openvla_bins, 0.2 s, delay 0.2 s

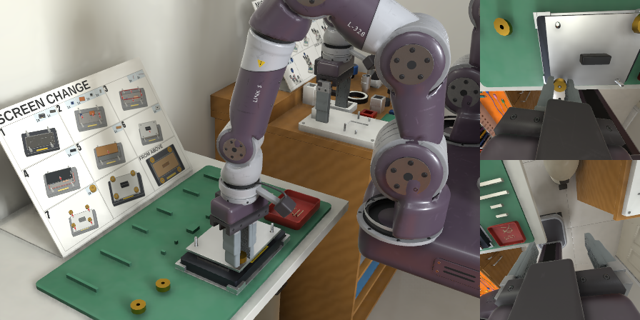R 212 -117 1307, -1 88 47, 54 -39 75, 94. L -1 166 1006, -1 88 47, 70 -33 63, 25. Base. Camera 682, 1 -88 -47

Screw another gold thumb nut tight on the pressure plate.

128 128 128 128 128 128 255 128 128 128 128 206 169 51 128 128 128
